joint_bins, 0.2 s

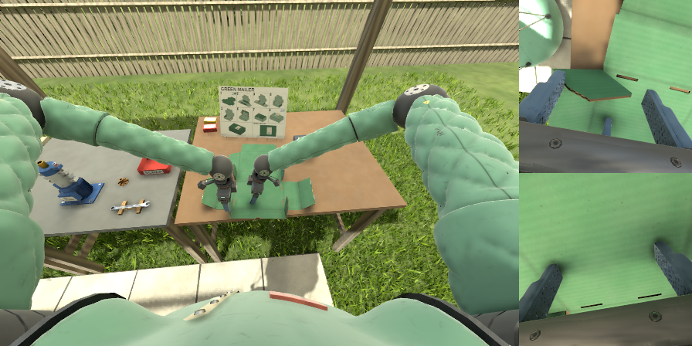R joints 87 24 -124 107 74 -42 -1, 626 35 17, 0 26 -97, -100 0 0, 101. L joints 92 40 -125 125 70 -62 -1, 545 137 82, -2 0 -100, 100 0 -2, 84. Torso joints 852. Base. Head 0 50. Camera 138 2 756, 64 0 -77, 0 -100 0

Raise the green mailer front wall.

128 128 128 128 128 128 128 234 130 127 131 119 137 129 118 192 128 128 128 128 128 128
